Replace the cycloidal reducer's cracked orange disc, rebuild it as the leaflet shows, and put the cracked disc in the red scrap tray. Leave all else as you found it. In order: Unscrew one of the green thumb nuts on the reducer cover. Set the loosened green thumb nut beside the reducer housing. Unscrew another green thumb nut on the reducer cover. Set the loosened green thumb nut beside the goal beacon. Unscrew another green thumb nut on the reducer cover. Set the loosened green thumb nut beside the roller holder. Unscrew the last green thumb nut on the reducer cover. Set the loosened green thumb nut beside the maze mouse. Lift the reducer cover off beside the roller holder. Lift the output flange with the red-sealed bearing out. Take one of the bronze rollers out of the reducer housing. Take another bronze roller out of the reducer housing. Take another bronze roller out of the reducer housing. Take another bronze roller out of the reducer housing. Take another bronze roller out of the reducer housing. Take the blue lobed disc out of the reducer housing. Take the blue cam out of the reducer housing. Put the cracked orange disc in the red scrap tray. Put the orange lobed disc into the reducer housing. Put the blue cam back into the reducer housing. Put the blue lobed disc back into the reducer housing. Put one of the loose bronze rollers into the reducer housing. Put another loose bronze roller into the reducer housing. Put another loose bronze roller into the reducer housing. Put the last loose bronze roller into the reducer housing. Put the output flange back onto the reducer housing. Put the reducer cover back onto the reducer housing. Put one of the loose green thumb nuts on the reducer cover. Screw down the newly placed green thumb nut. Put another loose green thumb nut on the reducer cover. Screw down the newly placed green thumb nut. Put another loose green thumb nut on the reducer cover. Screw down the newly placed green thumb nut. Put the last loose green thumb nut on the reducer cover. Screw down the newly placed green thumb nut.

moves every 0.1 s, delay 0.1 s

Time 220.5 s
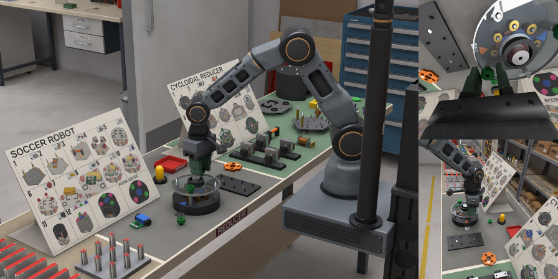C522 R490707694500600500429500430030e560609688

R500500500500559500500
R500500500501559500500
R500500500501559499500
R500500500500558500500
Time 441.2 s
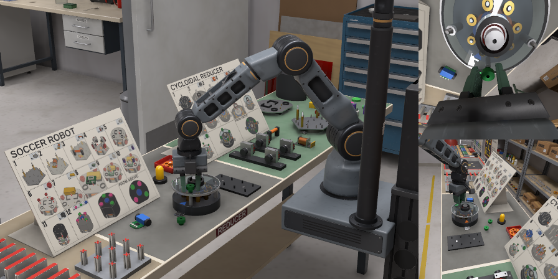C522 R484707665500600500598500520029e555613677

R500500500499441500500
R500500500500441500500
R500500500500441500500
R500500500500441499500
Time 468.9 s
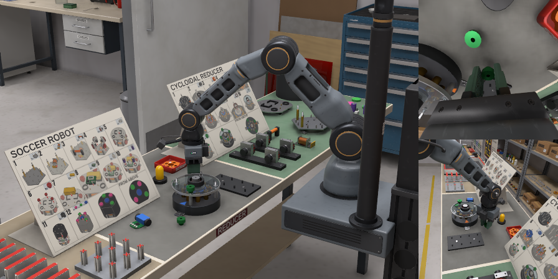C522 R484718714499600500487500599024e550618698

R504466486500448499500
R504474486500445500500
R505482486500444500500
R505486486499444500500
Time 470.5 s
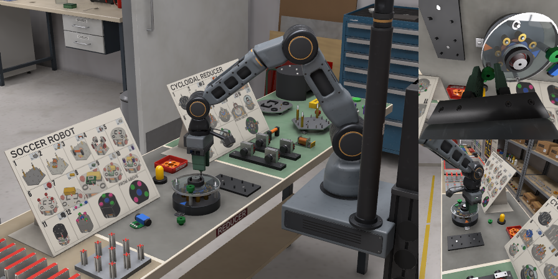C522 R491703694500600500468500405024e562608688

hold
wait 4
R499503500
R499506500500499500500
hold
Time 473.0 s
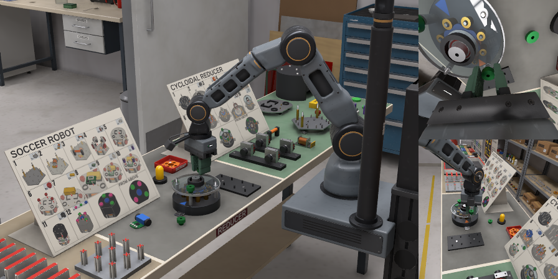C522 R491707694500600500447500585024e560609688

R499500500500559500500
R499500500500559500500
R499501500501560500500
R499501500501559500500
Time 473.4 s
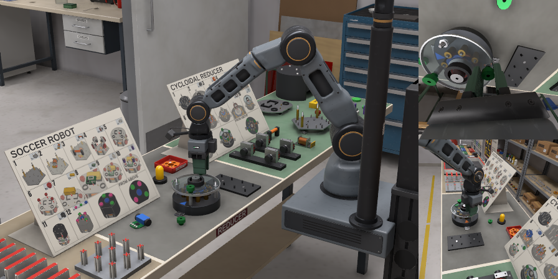C522 R491707694500600500533500594024e561609688

R499500500500558500500
R499500500500559500500
R499500500501559500500
R499500500501559500500
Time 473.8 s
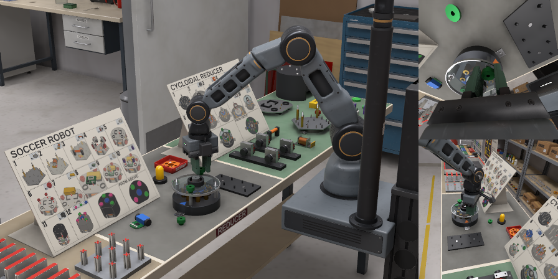C522 R491707694500600500594500533024e560609688

R499500501500559500500
R500500501500560500500
R500500500501559500500
R500500500501558500500
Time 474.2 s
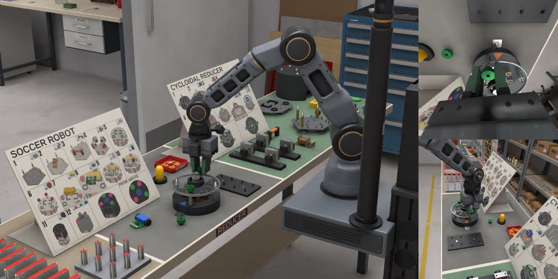C522 R491707694500600500585500447024e560609688

R500500500500559500500
R500500500500555500510
R500500500500535500506
R500500500500513500500
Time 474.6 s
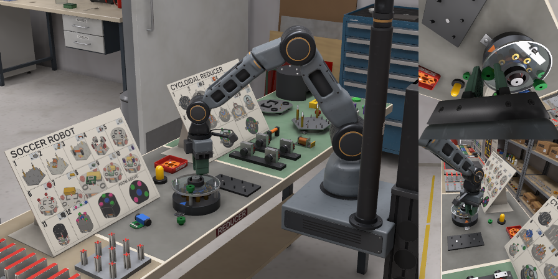C522 R490707694500600500520500402024e560609688

hold
R500500500500495500500
R500500500500475500500
R500500500500453500500
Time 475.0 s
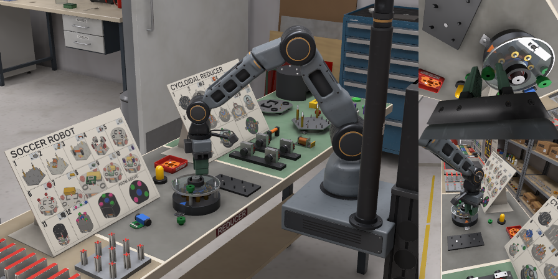C522 R490707694500600500522500402030e560609688

R500500500500442500500
R500500500500441500500
R500500500499441500500
R500500500499441500500
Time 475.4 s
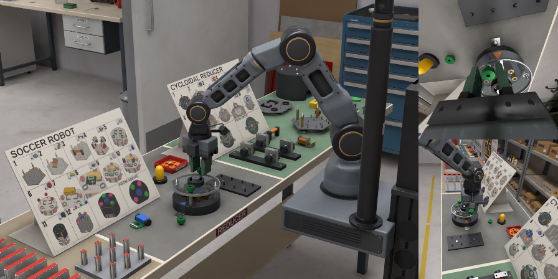C522 R490707694500600500588500452030e560609688

R500500501500441500500
R500500501500441500500
R500500500499441500500
R500500500499440500500
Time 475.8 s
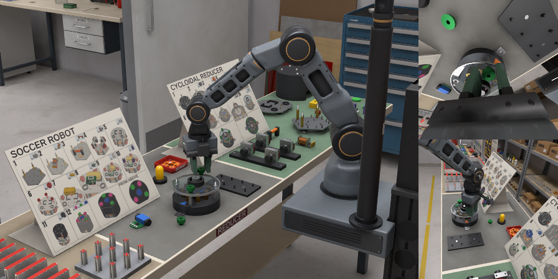C522 R490707694500600500592500538030e560609688

R500500500500440500500
R500500500500441500500
R500500500499441500500
R500500500499442500500
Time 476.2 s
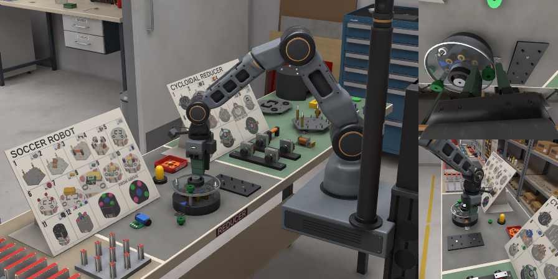C522 R490707694500600500527500596030e560609688

R500500500500441500500
R500500500500441500500
R500500500499441500500
R500500500499441500500
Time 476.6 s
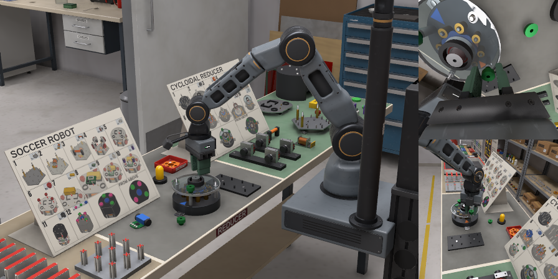C522 R490707694500600500442500581030e560609688

R500500500500441501500
R501500500500441501500
R501500500499441500500
R500500500499441500500
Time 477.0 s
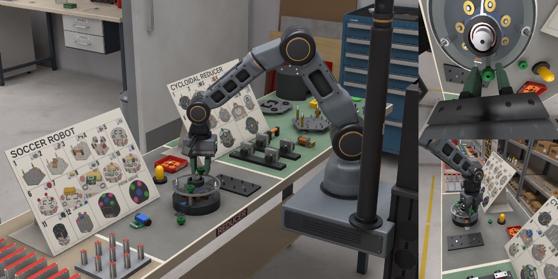C522 R491707694500600500400500507030e560609688

R499500500500441500500
R500499500500445500488
R500500500500465500500
R500500501500487500500
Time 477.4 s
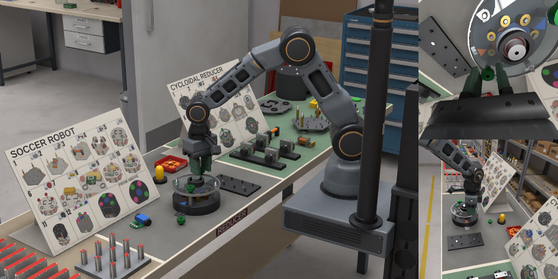C522 R490707694500600500427500432030e560609688

hold
hold
hold
R500500500500505500500
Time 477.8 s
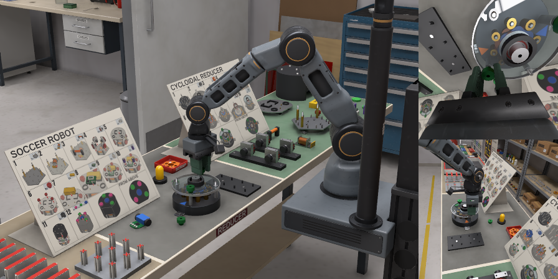C522 R490707694500600500431500428023e560609688

R500500500500525500500
R500500500500547500500
R500500499500557500500
R500500499501559500500
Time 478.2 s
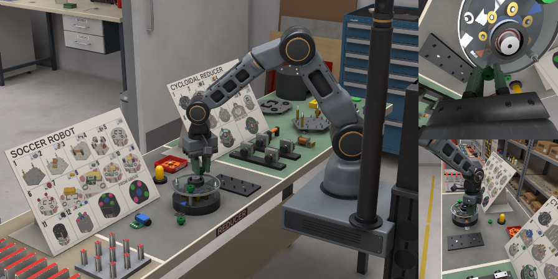C522 R491707694500600500405500468023e560609688

R500500499501559500500
R500500499501558500500
R500500499500559500500
R499500499500559500500
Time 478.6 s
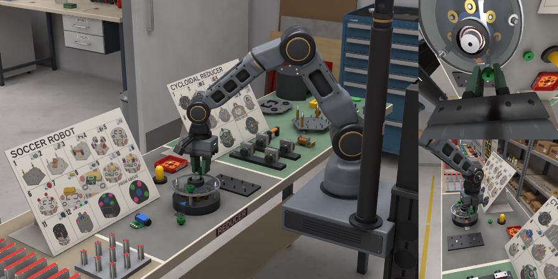C522 R491707694500600500415500553022e560609688

R499500499500559500500
R499500500500559500500
R499500500500560500500
R499500500500559500500
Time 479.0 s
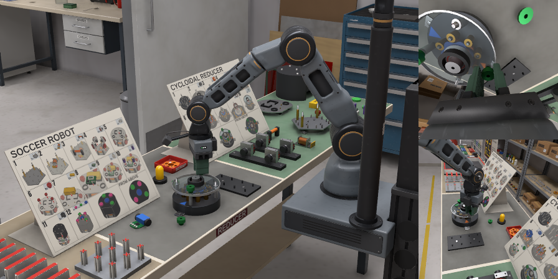C522 R491707694500600500489500599022e560609688

R499500500501559500500
R499500500501559499500
R499500500500559500500
R499500500500558500500
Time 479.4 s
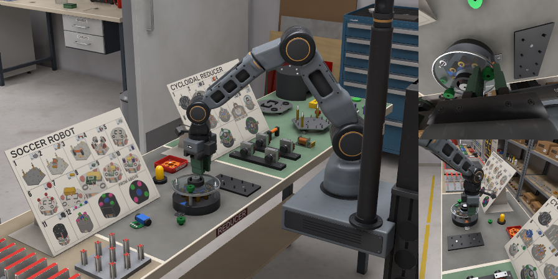C522 R491707694500600500571500571022e560609688

R499500501501559500500
R500500501501559500500
R500500501501559500500
R500500501501559500500
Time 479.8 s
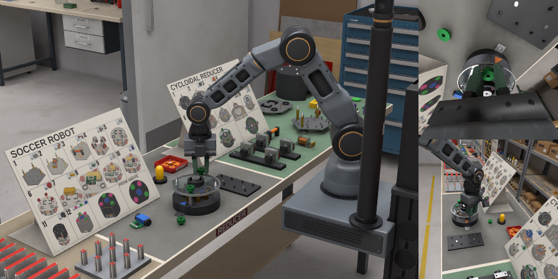C522 R491707694500600499599500489022e560609688

R500500501501559499500
R500500501501559499500
R500500501501559500500
R500500501500555500500
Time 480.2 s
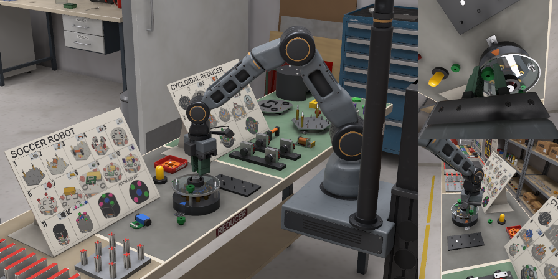C522 R490707694500600500554500416022e560609688

R500500501500534500500
R500500501501512500500
hold
R500500500500500500500
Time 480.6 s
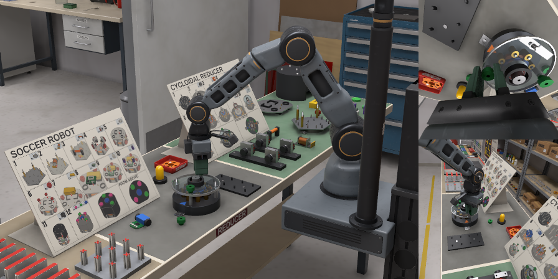C522 R490707694500600500515500401022e560609688

hold
hold
R500500500500499500510
R500500500500499500508
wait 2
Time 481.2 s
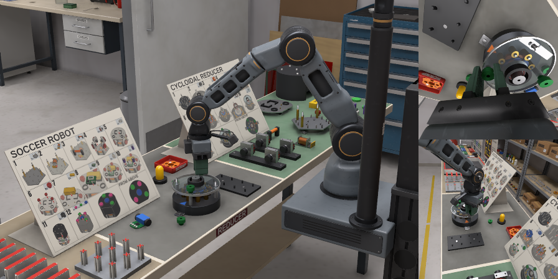C522 R490707694500600500515500401022e560609688

hold
hold
R500500500500496500500
R500500500500476500500
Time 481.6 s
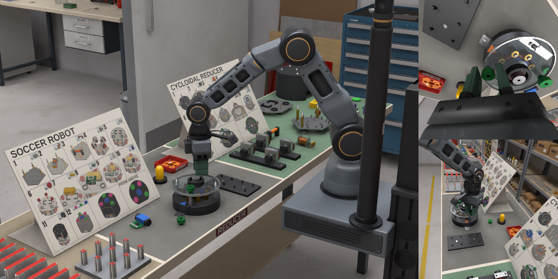C522 R490707694500600500516500401030e560609688

R500500500500453500500
R500500500500443500500
R500500500499442500500
R500500500499441500500
